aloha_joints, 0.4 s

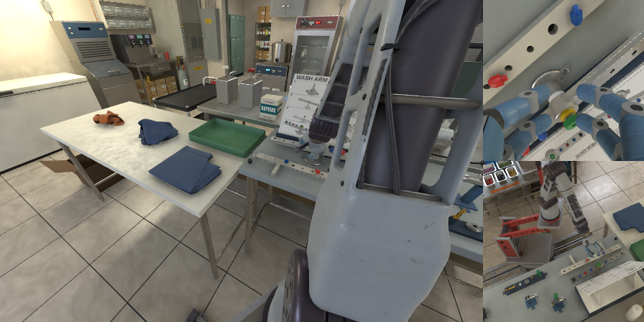R joints 47 18 129 10 -8 -52, 668 -424 989, 43 -50 -75, 88 4 47, 27, tips 18 -21 147, 18 22 146, -18 21 146, -18 -22 147. Torso joints 403. Base. Head -31 37. Camera 289 145 1388, 69 -41 -60, -52 -86 0
[0.824, 0.318, 2.253, 0.174, -0.147, -0.910, 0.21, 0.018, -0.021, 0.147, 0.018, 0.022, 0.146, -0.018, 0.021, 0.146, -0.018, -0.022, 0.147, 0.403, 0.000, 0.000, 0.000, -0.541, 0.643]

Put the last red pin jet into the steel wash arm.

[0.876, 0.308, 2.187, 0.197, 0.106, -1.455, 0.21, 0.018, -0.021, 0.146, 0.018, 0.022, 0.146, -0.018, 0.021, 0.146, -0.018, -0.022, 0.146, 0.403, 0.000, 0.000, 0.000, -0.541, 0.643]
